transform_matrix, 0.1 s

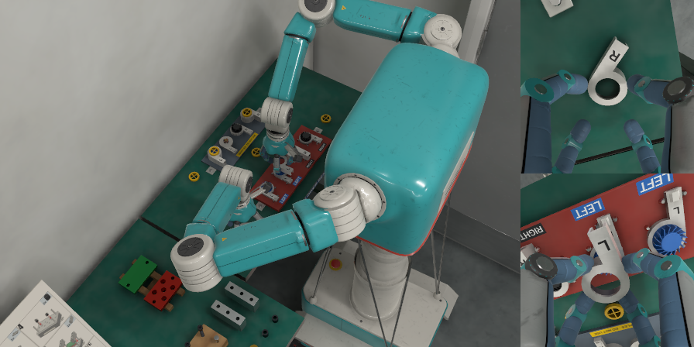R 338 24 869, -1 1 -100, 94 35 -1, 34, tips 0 -25 122, 25 0 122, 0 23 121, -24 0 122. L 335 240 846, 0 0 -100, -95 -32 0, 51, tips 0 32 123, 32 0 123, 0 -32 123, -32 0 123. Base. Camera -232 948 2415, 32 -46 -83, -86 -50 -6
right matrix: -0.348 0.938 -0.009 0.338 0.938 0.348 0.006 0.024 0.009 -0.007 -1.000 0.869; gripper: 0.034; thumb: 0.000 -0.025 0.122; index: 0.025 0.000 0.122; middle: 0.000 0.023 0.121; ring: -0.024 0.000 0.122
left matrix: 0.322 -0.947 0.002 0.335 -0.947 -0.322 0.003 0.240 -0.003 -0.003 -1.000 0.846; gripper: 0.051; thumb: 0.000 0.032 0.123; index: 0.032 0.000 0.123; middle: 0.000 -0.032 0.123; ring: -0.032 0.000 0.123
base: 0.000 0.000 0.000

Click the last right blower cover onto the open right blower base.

right matrix: -0.345 0.939 -0.006 0.338 0.939 0.345 0.011 0.024 0.012 -0.001 -1.000 0.868; gripper: 0.019; thumb: 0.000 -0.006 0.113; index: -0.004 0.000 0.106; middle: 0.001 -0.003 0.106; ring: 0.003 -0.001 0.108
left matrix: 0.321 -0.947 0.002 0.335 -0.947 -0.321 0.004 0.240 -0.004 -0.003 -1.000 0.846; thumb: 0.000 0.032 0.124
